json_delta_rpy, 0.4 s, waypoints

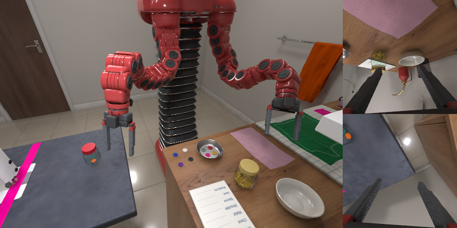R 580 -513 113, 20 -16 -97, 59 80 -1, 80. L 740 48 134, 54 -51 -67, 69 73 0, 80. Camera 1003 -482 505, -79 30 -54, 36 93 0

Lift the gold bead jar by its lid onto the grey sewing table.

{"right": {"position": {"x": 95.8, "y": 139.1, "z": 16.5}, "rotation": {"roll": -5.4, "pitch": -8.6, "yaw": 16.6}}, "left": {"position": {"x": 0.0, "y": 0.4, "z": 0.0}}}
